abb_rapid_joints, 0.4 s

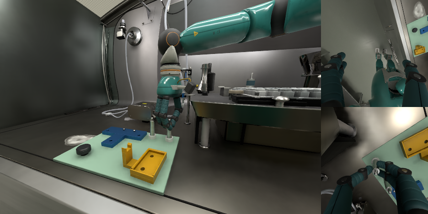R joints 91 89 -85 119 -82 77 141, 384 -320 966, -1 0 -100, 3 100 0, 7, tips 0 -12 145, 12 13 146, -12 12 146. L joints 115 65 -60 94 -62 115 -26, 398 189 1248, 0 0 -100, 0 -100 0, 126, tips 0 75 145, 12 -74 147, -12 -74 147. Torso joints 481. Base. Head -45 12. Camera 174 -66 1090, 69 -69 -21, -71 -71 0
T_ROB_R: MoveAbsJ [90.9,88.6,-84.7,119.2,-81.5,77.2,140.8], vmax, fine, tool0;
T_ROB_R: g_MoveTo 7.5;
T_ROB_R: Set_thumb [0.0,-12.3,144.9];
T_ROB_R: Set_index [11.5,12.7,146.3];
T_ROB_R: Set_middle [-11.5,11.9,146.2];
T_ROB_L: MoveAbsJ [114.9,65.3,-59.8,94.5,-61.8,115.5,-25.9], vmax, fine, tool0;
T_ROB_L: g_MoveTo 126.1;
T_ROB_L: Set_thumb [0.0,75.1,145.4];
T_ROB_L: Set_index [11.5,-74.1,146.5];
T_ROB_L: Set_middle [-11.5,-74.1,146.5];
Set_torso [481.0];
Set_base [0.0,0.0,0.0];
Set_head [-45.0,11.9];

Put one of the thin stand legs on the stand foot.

T_ROB_R: MoveAbsJ [98.1,90.3,-83.4,117.8,-75.2,83.8,139.1], vmax, fine, tool0;
T_ROB_R: g_MoveTo 0.0;
T_ROB_R: Set_thumb [0.0,-5.6,142.9];
T_ROB_R: Set_index [11.5,6.0,144.6];
T_ROB_R: Set_middle [-11.5,6.7,145.1];
T_ROB_L: MoveAbsJ [114.8,65.3,-59.9,94.4,-61.9,115.4,-26.0], vmax, fine, tool0;
Set_base [-0.1,0.1,0.0];
